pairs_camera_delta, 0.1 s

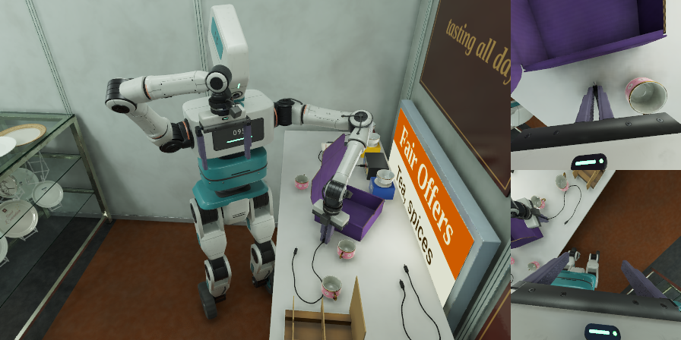R -89 -32 1086, 3 82 57, -92 25 -31, 128. L 274 271 1377, -1 77 64, 74 44 -52, 10. Base. Camera 1030, -3 -82 -57

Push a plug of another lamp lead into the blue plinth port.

R: position x=+0 y=+0 z=+0 | L: position x=+6 y=-17 z=-11 rotation rx=+0.5 ry=+0.5 rz=+0.2 grip=-10 | base forward=+0 left=+0 turn_left=+0.0
